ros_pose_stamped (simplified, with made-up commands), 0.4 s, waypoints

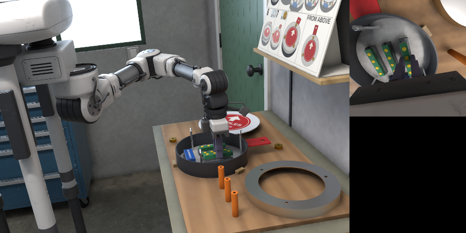R 629 -43 59, 0 0 -100, 0 -100 0, 15. Base. Camera 426 -1020 564, 8 93 -35, 99 -12 -10
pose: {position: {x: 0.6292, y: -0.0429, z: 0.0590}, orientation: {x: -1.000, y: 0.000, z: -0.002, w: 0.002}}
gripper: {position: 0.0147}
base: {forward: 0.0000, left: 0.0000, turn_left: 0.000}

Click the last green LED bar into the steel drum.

pose: {position: {x: 0.6298, y: -0.0417, z: 0.0389}, orientation: {x: -1.000, y: 0.002, z: -0.002, w: 0.002}}
gripper: {position: 0.0000}
